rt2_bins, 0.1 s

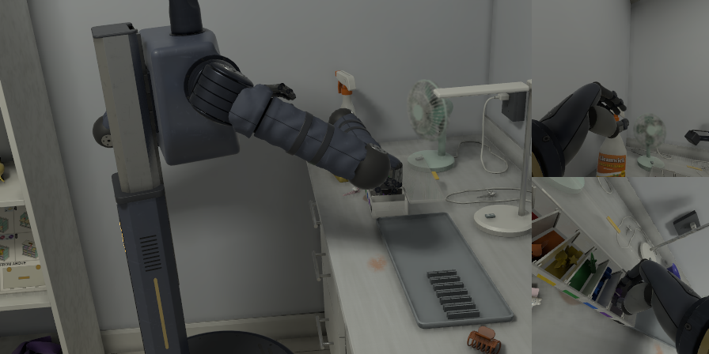R 500 -75 40, -6 -20 -98, 95 -30 0, 5, tips 15 32 124, 16 59 126, 6 44 70, -10 41 63, -22 40 56. L 354 242 231, 89 -43 -13, -32 -40 -86, 15, tips 15 -32 124, 21 -62 125, 4 -62 125, -13 -62 121, -28 -64 109. Base. Camera -164 -1438 753, 23 89 -39, 96 -28 -8

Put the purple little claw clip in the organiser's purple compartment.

0 128 128 134 128 128 128 228 128 127 128 127 129 128 128 128 128 128 128 128 128 128 128 128 128 128 128 128 128 216 128 128 128 128 128 128 128 128 128 128 128 128 128 128 128 128 128 128
